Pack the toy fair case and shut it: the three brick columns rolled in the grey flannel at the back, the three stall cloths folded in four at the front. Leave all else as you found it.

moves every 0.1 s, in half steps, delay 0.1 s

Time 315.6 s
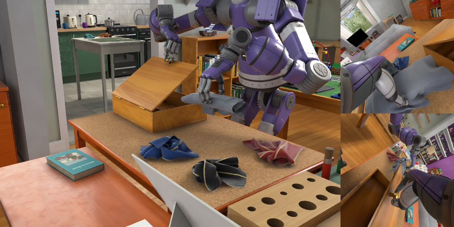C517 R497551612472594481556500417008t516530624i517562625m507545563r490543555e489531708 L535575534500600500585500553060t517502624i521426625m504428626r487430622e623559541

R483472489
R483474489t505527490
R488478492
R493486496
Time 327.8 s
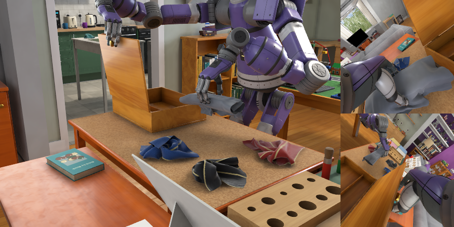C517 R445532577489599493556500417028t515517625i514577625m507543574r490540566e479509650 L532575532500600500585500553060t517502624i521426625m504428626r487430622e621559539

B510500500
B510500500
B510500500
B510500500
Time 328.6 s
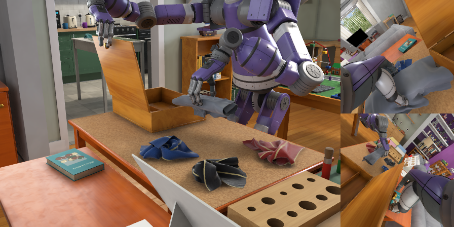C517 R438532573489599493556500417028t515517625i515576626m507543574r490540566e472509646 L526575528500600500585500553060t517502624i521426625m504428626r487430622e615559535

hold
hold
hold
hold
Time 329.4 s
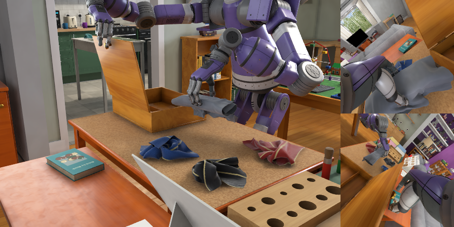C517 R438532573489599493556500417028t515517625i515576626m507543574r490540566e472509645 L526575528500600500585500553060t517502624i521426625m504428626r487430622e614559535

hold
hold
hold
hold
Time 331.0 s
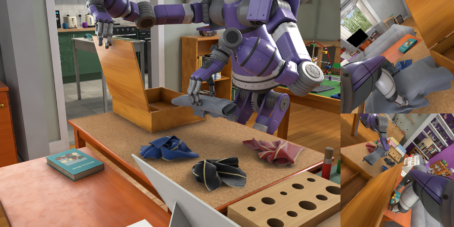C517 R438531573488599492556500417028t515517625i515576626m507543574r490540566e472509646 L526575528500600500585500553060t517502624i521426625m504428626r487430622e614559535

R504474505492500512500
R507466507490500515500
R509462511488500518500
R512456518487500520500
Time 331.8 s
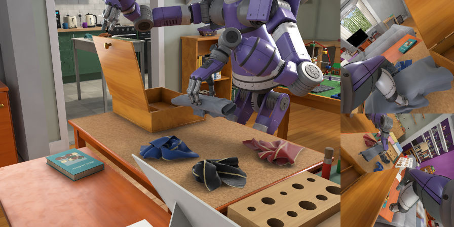C517 R442517580465591477556500417028t515517625i515576626m507543574r490540566e469514663 L525575529499600499585501553060t517502624i521426625m504428626r487430622e613560535

R526496568 L487480520497500505500
R528504577501500498500 L484480523496500507500
R528508577 L483478525496500507500
R525512574503500495500e511510573 L482480527497500505500
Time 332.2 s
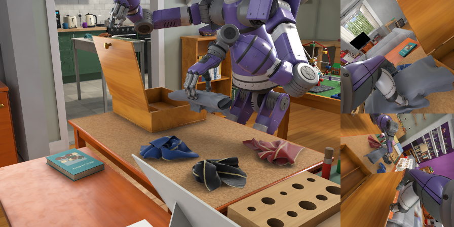C517 R448517595464590476556501417028t515517625i515576626m507543574r490540566e470518678 L522570533495600496585506553060t517502624i521426625m504428626r487430622e609561535

R520520567503500492500 L477484535497500505500
R514528558506500492500 L470488540
R508538549506500492500 L465494549498498503500
R504542541507500490500 L460496555499498504500
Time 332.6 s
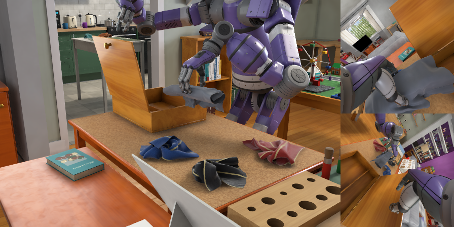C517 R452523608468593479556500417028t515517625i515576626m507543574r490540566e473520690 L516568541492599494584510553060t517502624i521426625m504428626r487430622e600564537

R500546539507500490500 L460500560499500504500
R502546537507498490500 L460500560498500503500
R503548538507498490500 L460500560498500503500
R502546537507500490500 L461498558498498503500
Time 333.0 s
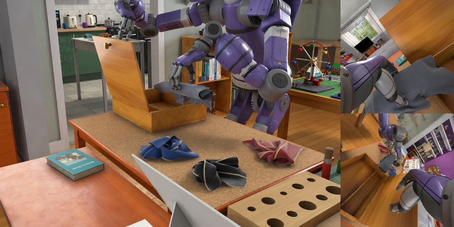C517 R452532616475595483556500417028t515517625i515576626m507543574r490540566e476523698 L507568553489599493584513553060t517502624i521426625m504428626r487430622e589567543

R500548539507500490500 L460500560498498503500
R500546539507500490500 L460500560497500505500
R502548540507500490500 L460500560
R503546538507500490500 L461498558499500504500
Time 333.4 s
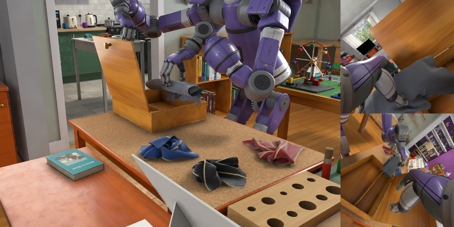C517 R453542624482598488556500417028t515517625i515576626m507543574r490540566e480525705 L499568566486599490583517553060t517502624i521427625m504428626r487430622e577569551

R502546537507500490500 L461500558499500504500e452502533
R502546537507500490500 L461500558498498503500e452498533
R503548538507500490500 L461500558498498503500
R502548540508500491500 L458498559497500505500
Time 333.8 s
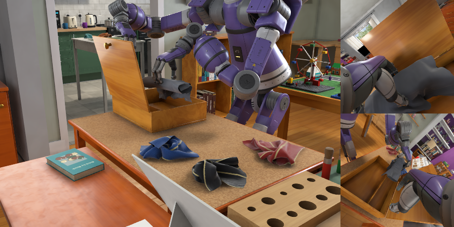C517 R454552632489599492556500417028t515517625i515576626m507543574r490540566e483526710 L491568577483598489582520554060t517502624i521427625m504428626r487430622e567569558

R502548540507500490500 L460500560497500505500
R500546539507500490500e513494523 L460498560
R500548539507500490500 L460498560499500504500
R502546537506500492500 L461500558499500504500e459482528
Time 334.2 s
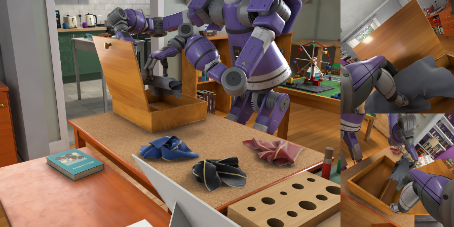C517 R454562641496600497556500417028t515517625i515576626m507543574r490540566e486525715 L482568590481597487581524554060t517502624i521427625m504428626r487430622e559568568

R502536530504500493500 L468500548499500504500e460472509
R502526523506500494500 L477500535e465472498
R502514511 L489500517500500500500e482486498
R501504503
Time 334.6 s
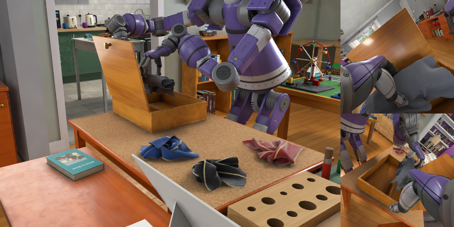C517 R455568645500600500556500417028t515517625i515576626m507543574r490540566e487525716 L477568597479597486580526554060t517502624i521427625m504428626r487430622e552564569

hold
L501500498
R500500500
hold
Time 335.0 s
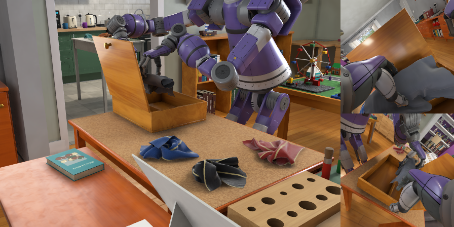C517 R455568646500600500556500417028t515517625i515576626m507543574r490540566e487525716 L477568597479597486580526554060t517502624i521427625m504428626r487430622e552564569

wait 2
L493500496498498503500
L487502491496498507500
L478506486493500510500
L472508481492500512500
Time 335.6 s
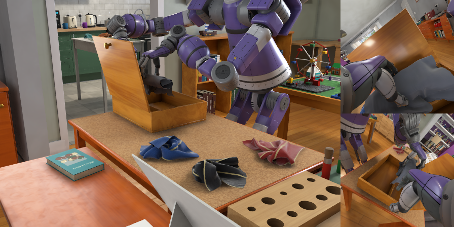C517 R455568646500600500556500417028t515517625i515576626m507543574r490540566e487525716 L474569596475595483579531553060t517502624i521427625m504428626r487430622e553564568

L470508477491500513500
L470508477490500515500
L472508481491500513500
L475510483492500512500
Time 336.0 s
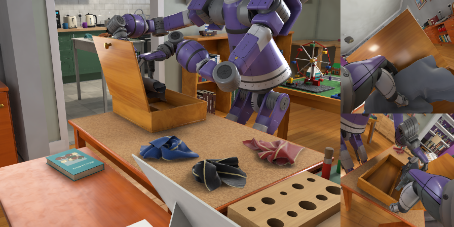C517 R455568645500600500556500417028t515517625i515576626m507543574r490540566e487525716 L468570591466591476575542551060t517502624i521427625m504428626r487430622e554564565

L482514488493500510500e505498489
L490520493497500508500e507502490
L495524497498500506500
L500528500
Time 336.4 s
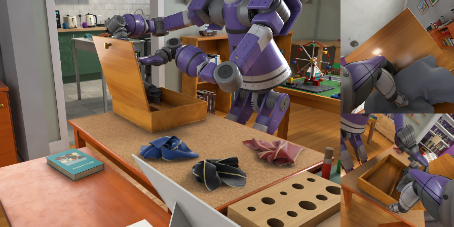C517 R455568645500600500556500417028t515517625i515576626m507543574r490540566e487525716 L465574589460588473572548550060t517502624i521427625m504428626r487430622e555564564

L502526501499500502500
L502526501
L502526501499500502500
L502526501
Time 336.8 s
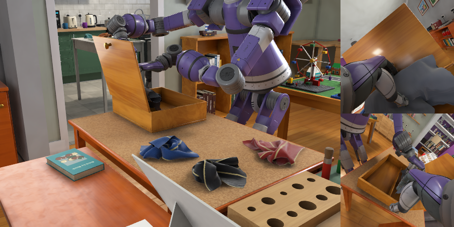C517 R455568645500600500556500417028t515517625i515576626m507543574r490540566e487525716 L465580589459587472572549549060t517502624i521427625m504428626r487430622e557566564

L502522501
L500514500
L500508500500500500500
hold
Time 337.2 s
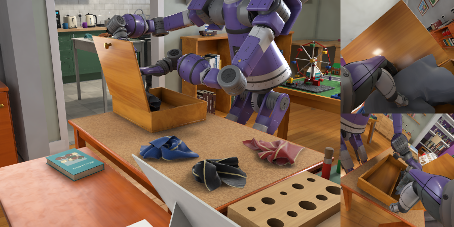C517 R455568646500600500556500417028t515517625i515576626m507543574r490540566e487525716 L465583589459587472572550549060t517502624i521427625m504428626r487430622e558567565

hold
hold
hold
hold
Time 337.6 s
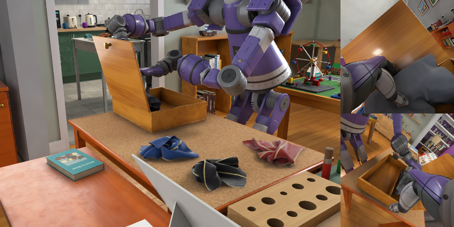C517 R455568646500600500556500417028t515517625i515576626m507543574r490540566e487525716 L465583589459587472572550549060t517502624i521427625m504428626r487430622e559567565

hold
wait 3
L500500500499500502500
L502502501497500505500
L502506501494500508500
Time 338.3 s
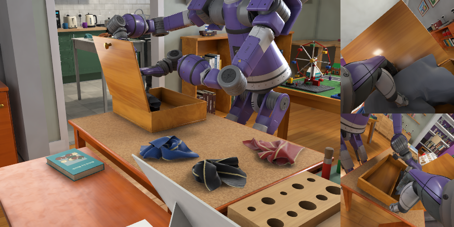C517 R455568645500600500556500417028t515517625i515576626m507543574r490540566e487525716 L465583589457586471571552548060t517502624i521427625m504428626r487430622e559567565

L500508500491500513500
L498510499490500515500e508502496
L500510500490500515500e506502494
L500510500491502513500
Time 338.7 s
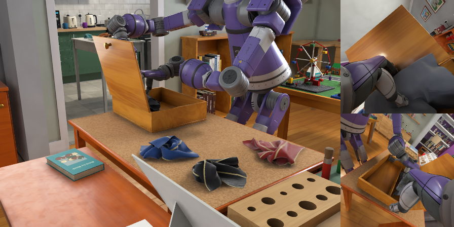C517 R455568646500600500556500417028t515517625i515576626m507543574r490540566e487525716 L464585589449579465565562544060t517502624i521427625m504428626r487430622e560568564

L503512502493502510500
L503510502497500505500
L503512502
L503512502
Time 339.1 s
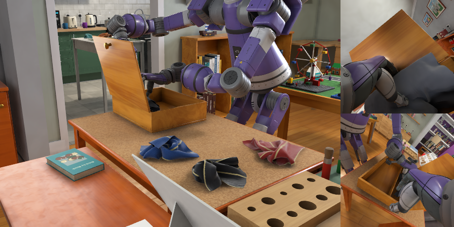C517 R455568645500600500556500417028t515517625i515576626m507543574r490540566e487525716 L465587589445575463562566542060t517502624i521427625m504428626r487430622e562569565

L503510502501500498500
L503510502502500497500
L503510502
L505510503502500497500
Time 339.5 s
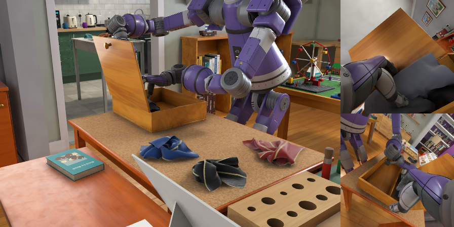C517 R455568645500600500556500417028t515517625i515576626m507543574r490540566e487525716 L465590590446576464563565542060t517502624i521427625m504428626r487430622e562570565

L505510503503500495500
L505508503504500493500
L505508503504500493500
L505508503506500492500
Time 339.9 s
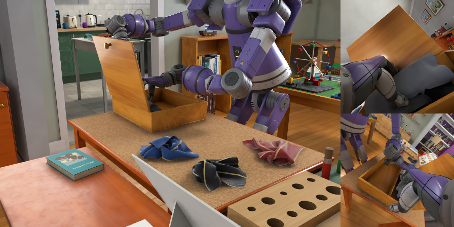C517 R455568646500600500556500417028t515517625i515576626m507543574r490540566e487525716 L467592590449579465565562544060t517502624i521427625m504428626r487430622e563570566

L505508503508500488500
L505506503509500487500
L505504503510500485500
L505504503510500485500
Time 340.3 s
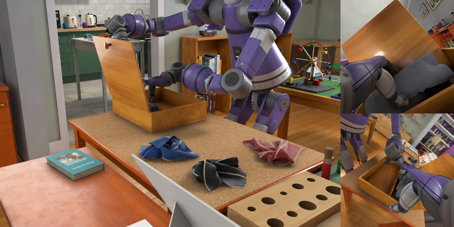C517 R455568646500600500556500417028t515517625i515576626m507543574r490540566e487525716 L468594591456585470570553547060t517502624i521427625m504428626r487430622e563570566

L503500502510500485500e491492499
L502498501511500483500
L498496499511500483500
L498498499511500483500
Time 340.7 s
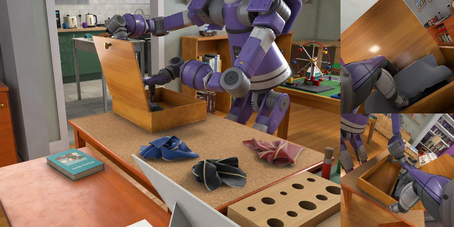C517 R455568646500600500556500417028t515517625i515576626m507543574r490540566e487525716 L469594592466591477576541551060t517502624i521427625m504428626r487430622e561569566

L500498500511500483500
L500498500511500483500
L500500500511500483500
L498502499511500483500
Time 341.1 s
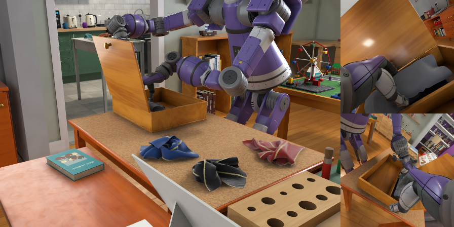C517 R455568646500600500556500417028t515517625i515576626m507543574r490540566e487525716 L469594592477596484580528553060t517502624i521427625m504428626r487430622e559568567

L498504499511500483500
L499504502510500485500
L500502500508500488500
L500502500506500492500
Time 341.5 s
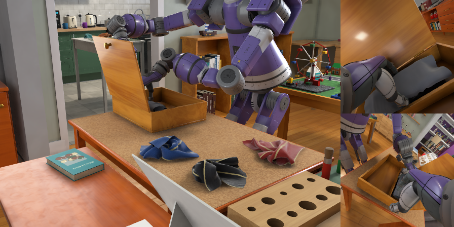C517 R455568646500600500556500417028t515517625i515576626m507543574r490540566e487525716 L469594592486599490582517555060t517502624i521427625m504428626r487430622e557567568

hold
L500500500500500500500
L500500500499500502500
hold
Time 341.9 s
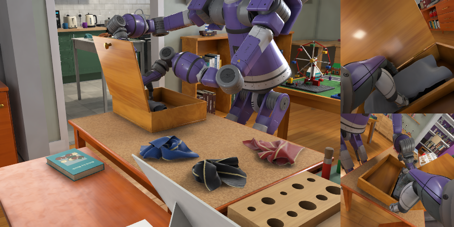C517 R455568646500600500556500417028t515517625i515576626m507543574r490540566e487525716 L469594592487599491582516555060t517502624i521427625m504428625r487430622e557567568

hold
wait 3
L500500500499500502500
L500502500
L503502499502498501500
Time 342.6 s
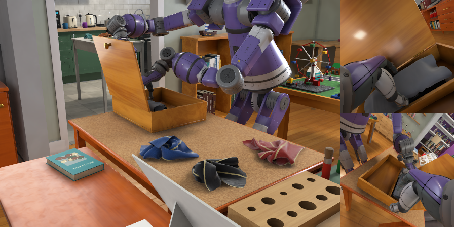C517 R455568645500600500556500417028t515517625i515576626m507543574r490540566e487525716 L469594592486598490582518555060t517502624i521427625m504428625r487430622e557567568

L503504499
L502506501
L500508500501500498500
L500500500
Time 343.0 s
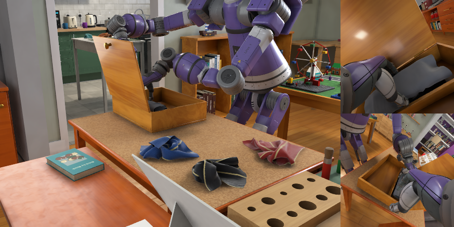C517 R455568646500600500556500417028t515517625i515576626m507543574r490540566e487525716 L469595592485598490581518555060t517502624i521427625m504428625r487430622e558567568

hold
hold
hold
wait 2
Lt496497502
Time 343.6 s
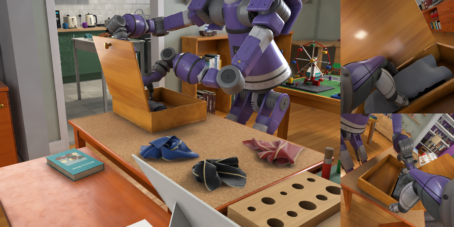C517 R455568646500600500556500417028t515517625i515576626m507543574r490540566e487525716 L469595592485599491581517556060t517502624i521427625m504428625r487430622e558567568

Lt496499501
Lt496500501
Lt497503499r500501500
Lt497500500
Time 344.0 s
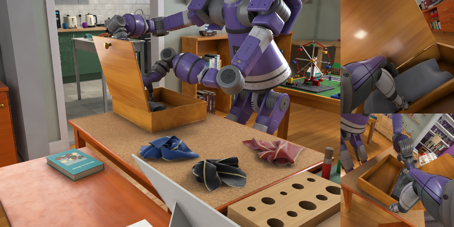C517 R454568645500600500556500417028t515517625i515576626m507543574r490540566e487525716 L469595592486599491581517556060t513509624i521434624m504433624r487433621e558567568

Lt498504499
Li500501500
hold
Lt501501500
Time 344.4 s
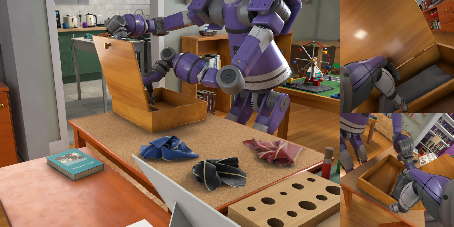C517 R455568646500600500556500417028t515517625i515576626m507543574r490540566e487525716 L469595592486599491581517556060t510512623i521438623m504435624r487433621e558567568

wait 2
L502492501
L503484502
L503474502
L505466503
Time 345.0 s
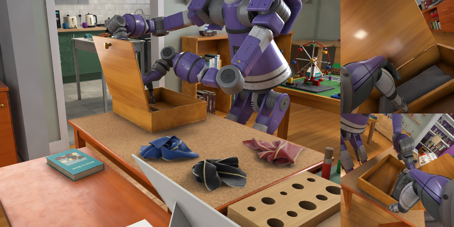C517 R455568646500600500556500417028t515517625i515576626m507543574r490540566e487525716 L470593592486599491581517555060t511512623i521439623m504435624r487433621e557567568

L504462505497500501500
L504462505
L503472502
L503480502
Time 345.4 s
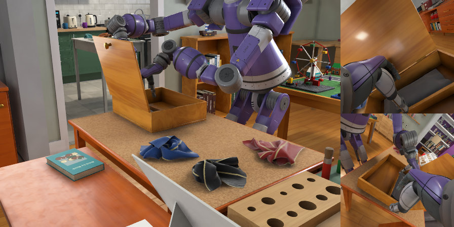C517 R455568646500600500556500417028t515517625i515576626m507543574r490540566e487525716 L471585593485598490581518555060t511512623i521439623m504435624r487433621e555566568

L502490501
hold
hold
hold
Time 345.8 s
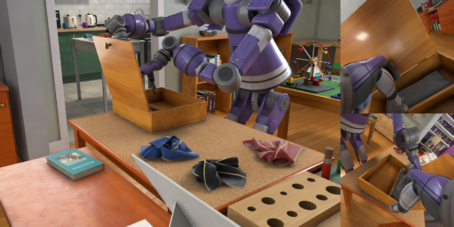C517 R455568646500600500556500417028t515517625i515576626m507543574r490540566e487525716 L471583593486598490581518555060t511512623i521439623m504435624r487433621e555565568

R500498500t500502500i500498500 L509490489501506498500t504490502i500489503m500492502r500494500
Rt501509499i501491499m500500499r500500499 L521478480501510496500t504485502
R500494500t500503500i500497500m499500500r500500501 L533466469501514496500t503485501i500491502e516492455
R500494500t500507499i500493499r500499500 L541456460502518494500t501489500
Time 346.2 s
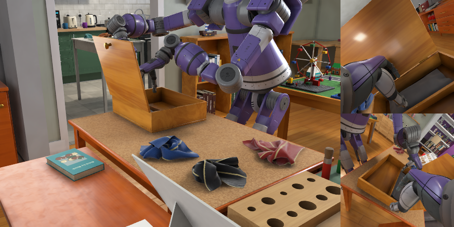C517 R455567646500600500556500417019t516523624i516571625m507543574r490540565e487525716 L475579590487599491585516550055t515498625i521428626m504428625r487428621e557565563

R500492500t499498500i499502500r500500501 L545452455503520492500t500490500
R501494498 L547452455501520491500t500488500
R501494498500502500500 L547456455501522491500t500487500
R504494498t500499500 L547460452502522494500t500498500
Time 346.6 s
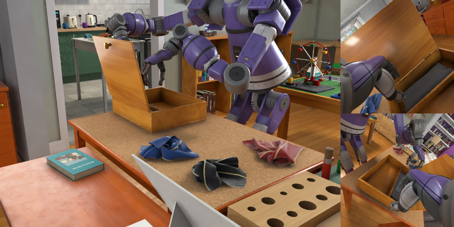C517 R455566645500600500556500417021t515521624i515572625m506543574r490540566e487525716 L485570581491599494592511537043t515485625i521428626m504427626r487427621e562562552

R506492494500504500500 L546468449502522494500t500495499i500503499m500502499
R508492491500504500500 L548478446502524494500t500497500i500499500m499500500e549484441
R511492488500506500500 L551484442502526494500t500494499i500502499m500501499e560482439
R513490487500508500500 L552488441501526496500t500489498i500505499m500502499e570482443
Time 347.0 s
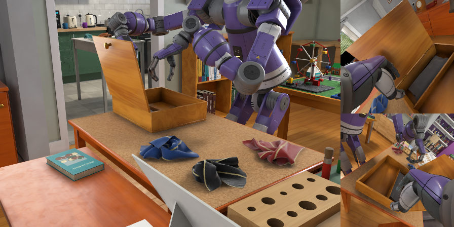C517 R456564644500600500553500415022t515521624i515572625m506543574r490540566e487524717 L495564570494600496598507521037t515481624i521428625m504428625r487427621e572559540

R513490487500508500500 L553490442501526496500t500498500i500499500m500499500
R513490487500508500500 L555492440502526497500
R514492486500506500500 L553492439502526497500
R514490486498506499500 L553492439501526496500
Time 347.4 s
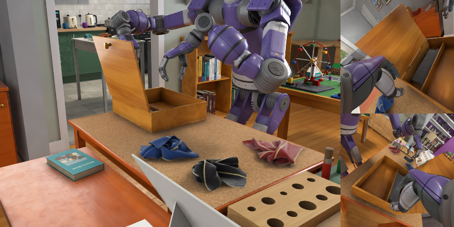C517 R459562641500600500549501413022t515521624i515572625m506543574r490540566e488523718 L506562558495600498600505502035t515478624i521428625m504427625r487427621e589555530

R513490485498508499500 L553492439502526494500
R513490487500508500500 L552492441502524494500
R513492487500508500500 L552490441502526497500
R513492487500508500500 L549490441502526497500
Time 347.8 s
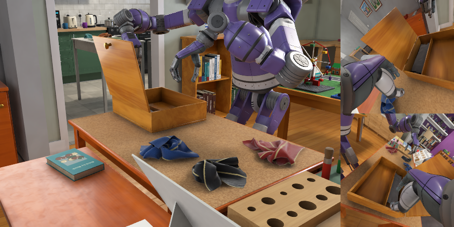C517 R462560638500600500544500410022t515521624i515572625m506543574r490540566e488522719 L517560546498600499599502483036t515478624i521428625m504427625r487427621e604548524

R509492489500506500500 L541492453502520497500
R506494492500504500500 L530494467499514497500
L517498482499508497500
hold
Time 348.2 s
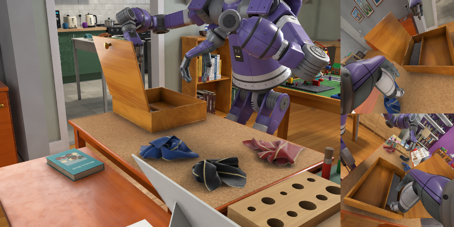C517 R463559636500600500541500409022t515521624i515572625m506543574r490540566e488522719 L523559538500600500596500472036t515478624i521428625m504427625r487427621e612543522

hold
L500500500500500500500
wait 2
B499502500
B497506500
